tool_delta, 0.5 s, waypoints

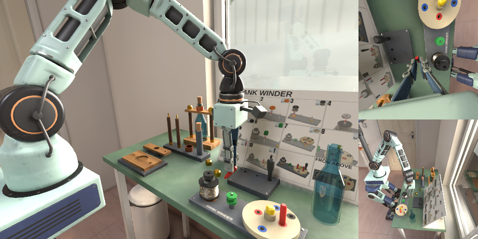R 128 286 513, -1 100 1, -60 0 -80, 11. Base. Camera 1157, -2 27 96, 100 8 0

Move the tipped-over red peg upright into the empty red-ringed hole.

R557553481494552524496 B500500500
